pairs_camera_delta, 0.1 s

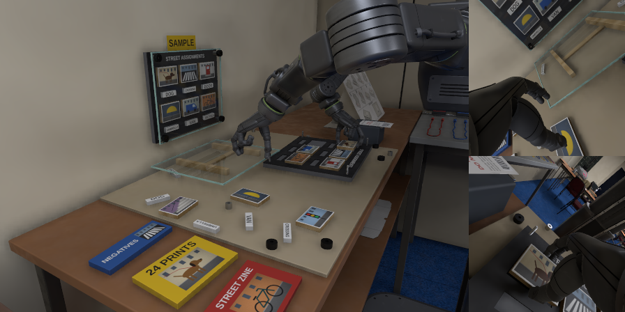R 397 -46 1191, 2 95 32, 87 14 -47, 52, tips 13 7 105, 20 72 105, 5 71 105, -9 35 47, -18 35 43. L 48 -8 867, 3 95 32, 88 13 -47, 63, tips 12 -2 105, 20 -77 106, 5 -77 105, -8 -34 55, -18 -33 50. Base. Camera 394, -2 -95 -32

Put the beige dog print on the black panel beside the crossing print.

R: position x=+0 y=+4 z=+2 rotation rx=+0.1 ry=-0.3 rz=+0.0 grip=-15 thumb thumb_x=+1 thumb_y=+13 thumb_z=-1 index index_x=+0 index_y=-5 index_z=+0 middle middle_x=+0 middle_y=-7 middle_z=-1 ring ring_x=+0 ring_y=+0 ring_z=+0 little little_x=+1 little_y=-1 little_z=+1 | L: position x=+0 y=+0 z=+0 rotation rx=-0.1 ry=+0.0 rz=+0.0 grip=-1 thumb thumb_x=+0 thumb_y=+0 thumb_z=+0 index index_x=+0 index_y=-1 index_z=+0 middle middle_x=+0 middle_y=+0 middle_z=+0 ring ring_x=+0 ring_y=+0 ring_z=+0 little little_x=+0 little_y=+0 little_z=-1 | base forward=+0 left=+0 turn_left=+0.0
